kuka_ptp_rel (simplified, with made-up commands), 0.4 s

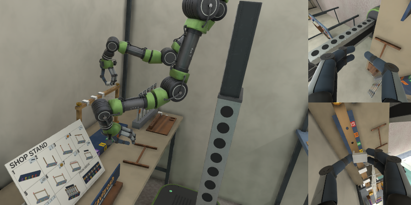R joints -30 34 71 -13 -83 -142, 597 76 366, -26 8 -96, -95 14 27, 28, tips 0 -22 145, 12 23 146, -12 23 146. L joints 47 6 78 19 -102 150, 279 405 216, -61 -51 -61, 74 -8 -66, 22, tips 0 20 145, 12 -19 147, -12 -19 146. Torso joints 823. Base. Camera -123 1290 794, 30 -88 -36, -93 -36 10

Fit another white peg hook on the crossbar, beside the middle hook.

R: PTP_REL {A1 -1.15, A2 1.74, A3 -6.27, A4 0.11, A5 5.16, A6 -5.30}
R: GRIP(13.7)
L: PTP_REL {A1 -0.02, A2 -0.05, A3 0.09, A4 0.00, A5 -0.02, A6 0.03}
L: GRIP(21.8)
